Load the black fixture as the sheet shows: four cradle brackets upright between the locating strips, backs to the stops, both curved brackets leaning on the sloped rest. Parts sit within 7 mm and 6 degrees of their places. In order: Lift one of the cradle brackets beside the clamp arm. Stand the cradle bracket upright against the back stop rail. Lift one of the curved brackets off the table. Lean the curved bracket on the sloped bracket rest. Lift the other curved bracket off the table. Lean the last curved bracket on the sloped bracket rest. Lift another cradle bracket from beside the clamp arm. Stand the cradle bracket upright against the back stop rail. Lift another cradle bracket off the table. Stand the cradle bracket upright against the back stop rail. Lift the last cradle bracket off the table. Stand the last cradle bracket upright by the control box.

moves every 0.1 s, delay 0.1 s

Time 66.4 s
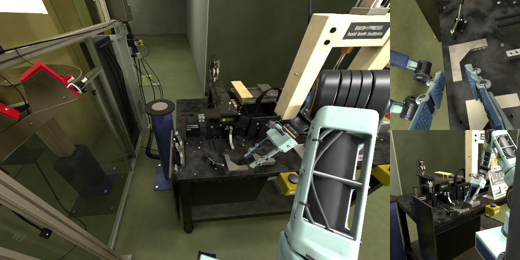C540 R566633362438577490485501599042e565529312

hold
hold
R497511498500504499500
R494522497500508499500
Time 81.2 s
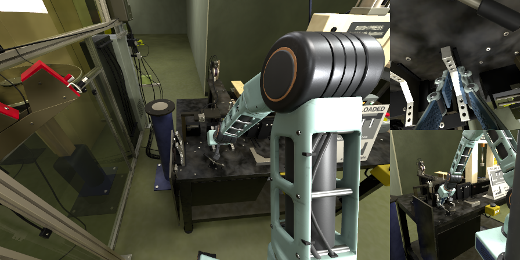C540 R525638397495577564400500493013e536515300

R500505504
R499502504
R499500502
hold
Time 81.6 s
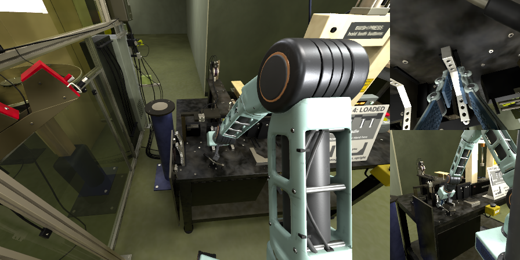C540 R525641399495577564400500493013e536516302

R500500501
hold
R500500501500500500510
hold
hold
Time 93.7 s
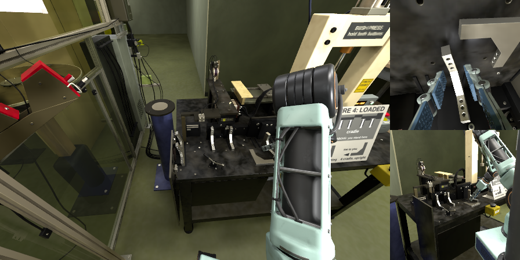C540 R599640389481582554406500467037e551530317

hold
hold
hold
hold
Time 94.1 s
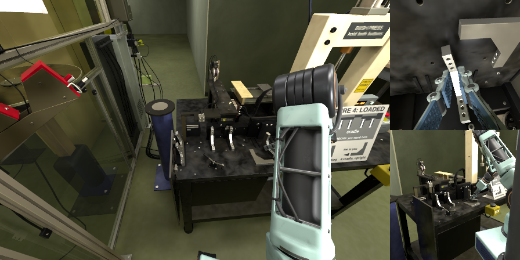C540 R599640389481582554406500467014e551530317

hold
R500498500
R499486500500501500500
R496475502500504500500
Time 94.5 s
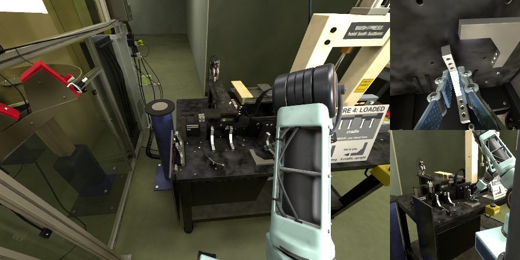C540 R599640389481582554406500467013e551530316

R486478507500509500500e477486489
R476489514500513500500
R475497518500515499500
R479501518500514500500
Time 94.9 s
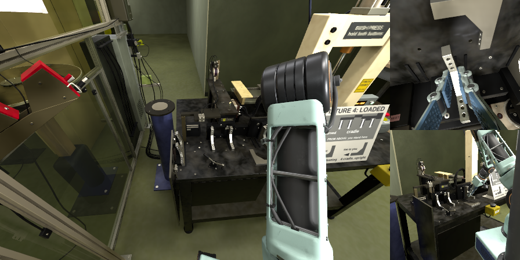C540 R592632393489582556402500481013e542524312

R487506516500508500500
R495509514501503500500
R499506508
hold
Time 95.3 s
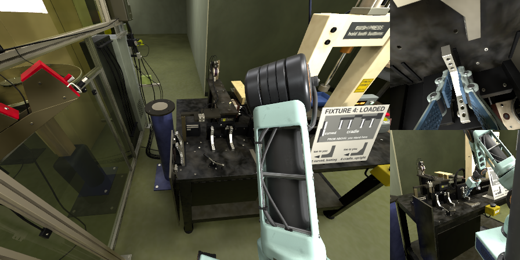C540 R587635399496582557400500492013e536525313

R500499500500500500500
hold
hold
R500502503
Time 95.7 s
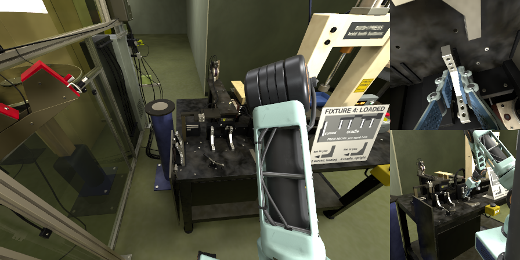C540 R587635400496582557400500492013e536526314

R500504506
R500507506
R500508504
R500508503
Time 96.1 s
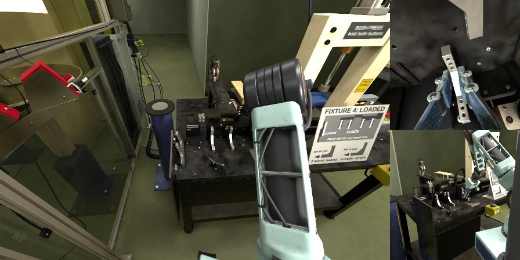C540 R587637402496582557400500492013e536528315

R500507503
R500505504
R500502504
R500500502
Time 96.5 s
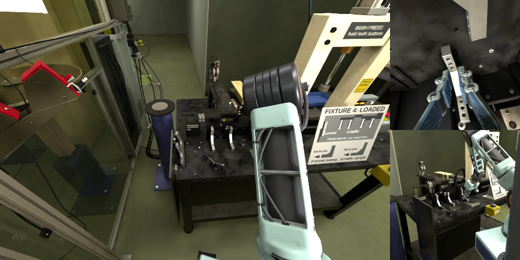C540 R587640404496582557400500492013e537530317

hold
hold
R500501500500500500510
hold
hold
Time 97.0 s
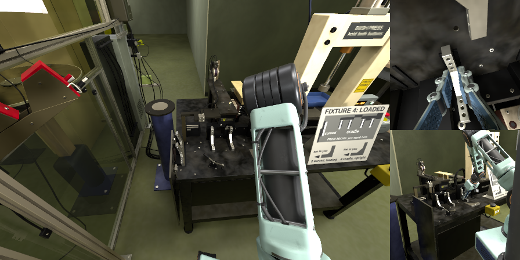C540 R587640404496582557400500492015e537530318

hold
R500493496499500500500
R501482488498500500500
R500474481494500500500
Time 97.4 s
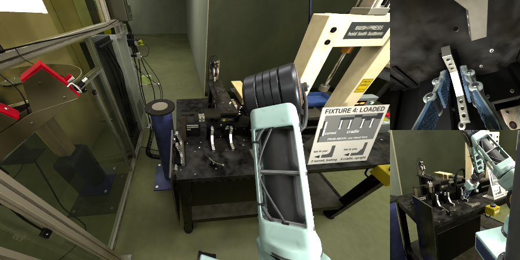C540 R587639403496582557400500492024e536530317

R497472479489500499500
R493478483486500499517
R491489488484500499500
R491497493482500499500
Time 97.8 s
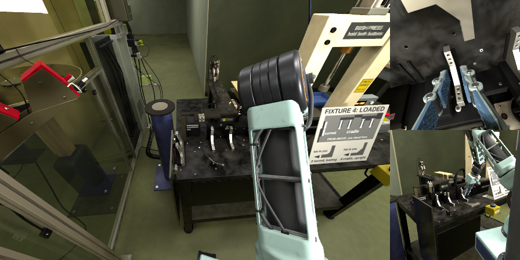C540 R586628395497589546400500492024e531524311

R491499495481500498500
R491499494482500498500
R491500494483500498500
R491499494482500499500
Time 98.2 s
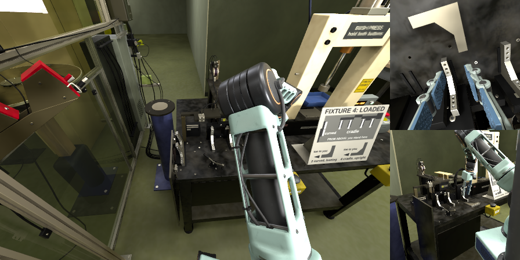C540 R582627392499598521400501493041e525531317

R491499495482500499500
R493499495483500499500
R492499495483499499500
R493502495483499499500
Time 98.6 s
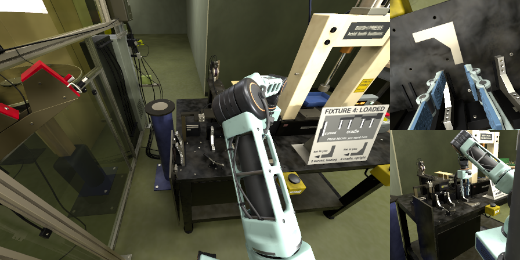C540 R578626390501600495400501493041e525541324

R493507496483500499500
R496513496486500499500
R498518496490500499500
R499515497495500500500
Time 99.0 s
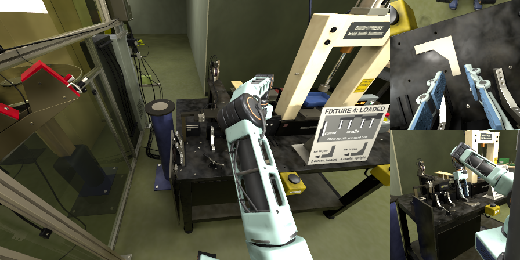C540 R576629388504596471400502492041e530554332

R500508499
hold
R500500501500500500500
hold
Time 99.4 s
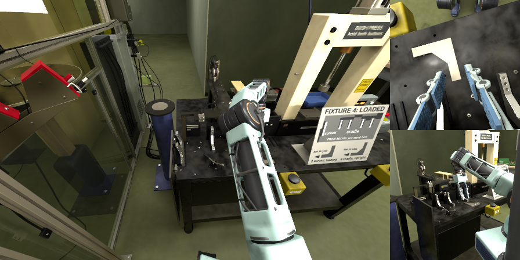C540 R575633387504594466400501492041e531558334

R500500500
R500505500
R502517501
R502523499
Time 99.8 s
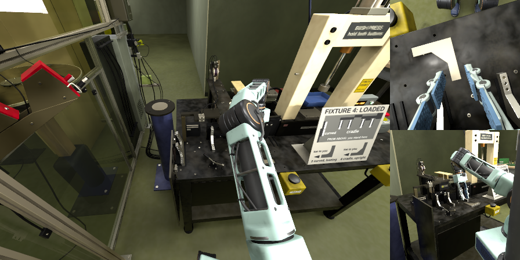C540 R575633388504594466400502492041e531558334

R501520497
R500512497
hold
hold
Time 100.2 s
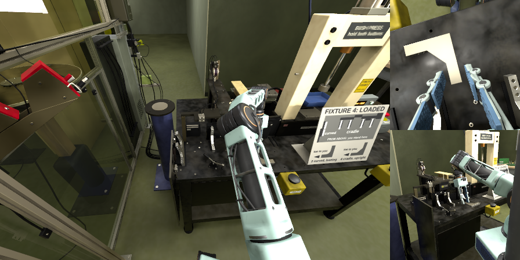C540 R576642387504594466400501492041e530561335

hold
R500500499500500500460
hold
hold
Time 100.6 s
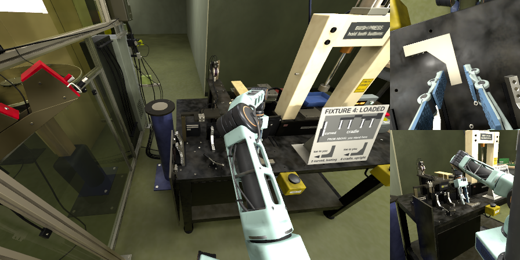C540 R576642386504594466400501492033e530561335

hold
hold
hold
R500492500503499501500
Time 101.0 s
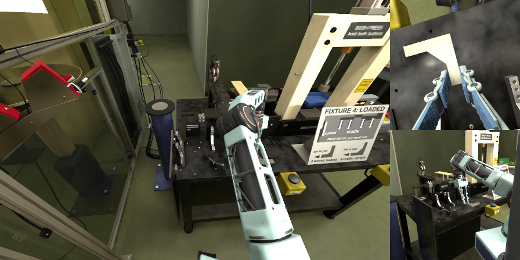C540 R576642386504594466400501492021e530561335

R499479500508498503500
R496472497513497504500
R493476493515496505500
R490483490516495506500
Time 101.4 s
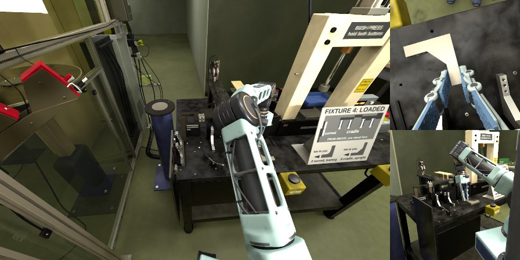C540 R574633385499599484401497487020e524546327

R489487489516495506500
R488489488516495506500
R488490488516496506500
R488491488516496506500
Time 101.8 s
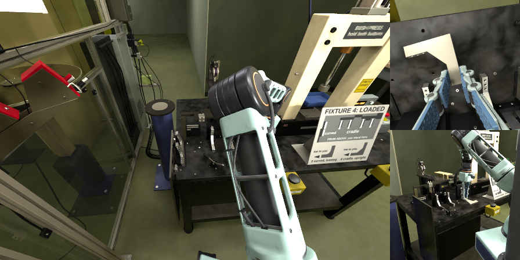C540 R570629381491599506402493479020e521532316

R488490487516495506500
R487490487516495506500
R488490486516495506500
R488491486516495506500
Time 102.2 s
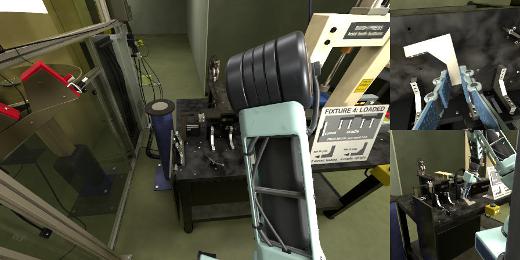C540 R565625375481593530405490470020e525517301

R488492487516495506500
R489492488515496506500
R489493488516495506500
R488494489516495507500
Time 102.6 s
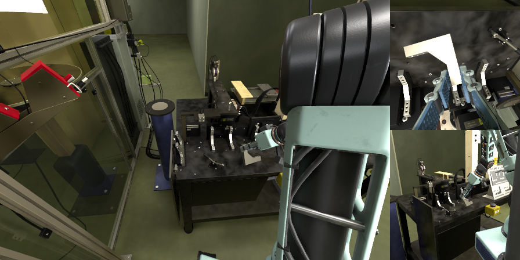C540 R560622370470581550408490461020e533508288

R488495491516495507500
R488497493516495506500
R489498493517495506500
R489499494517495506500
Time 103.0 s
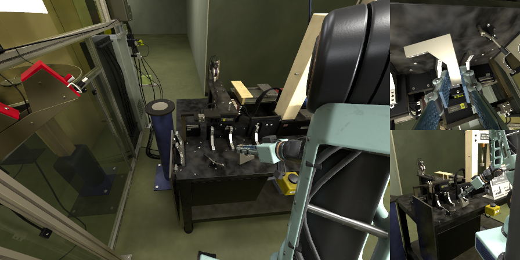C540 R554620366459563566412492453020e539507286

R490501495517495506500
R492504497516495505500
R495509498515495505500
R498509499511496504500
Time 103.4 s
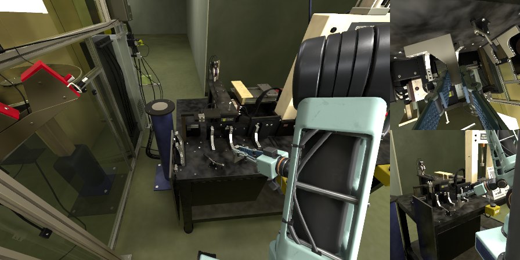C540 R550621364449541576417498445020e544513298

hold
hold
R499499500500500500500
R500500500
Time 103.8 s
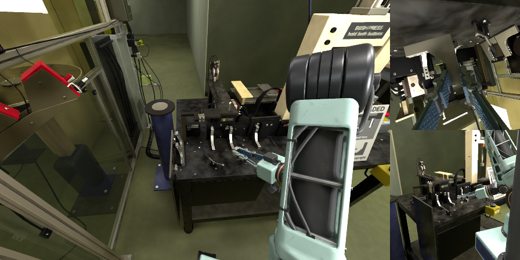C540 R550623364446535577418500443020e549520307

hold
R500504500
R500511500
R500514500501499500500
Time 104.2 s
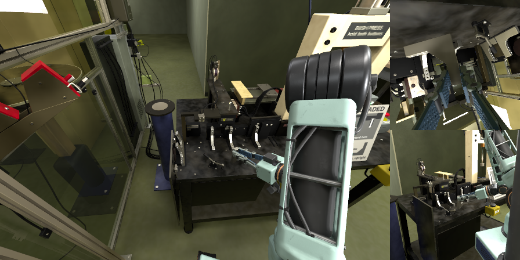C540 R550625364446535577418500443020e549521308

R500512500
R500507500500500500517
hold
hold
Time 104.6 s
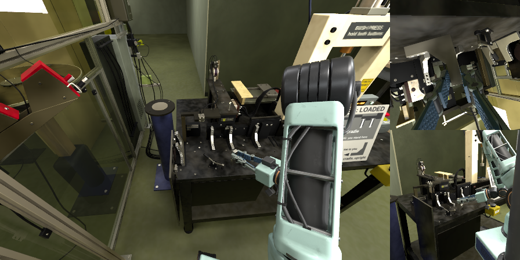C540 R550629364446534577418500442028e551525312

hold
R504498495499497498500
R510494488499492496500
R513493487499487495500e505497497
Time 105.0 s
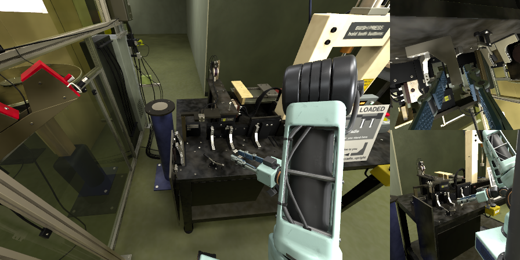C540 R551628362444536575420501440038e551525312

R512495493499484493500e502501501
R508498500499483492500
R506499504499483493500
R505500506498483493500
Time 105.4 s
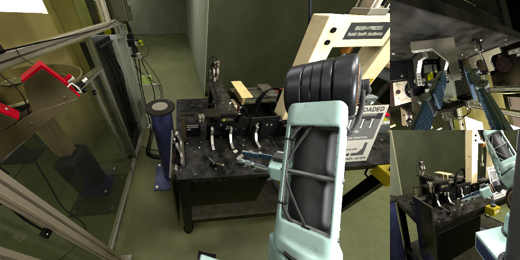C540 R556627360432543559437507423038e552525311

R505501506498483492500
R504501507499483492500
R503501508499483492500
R502502508499483493500
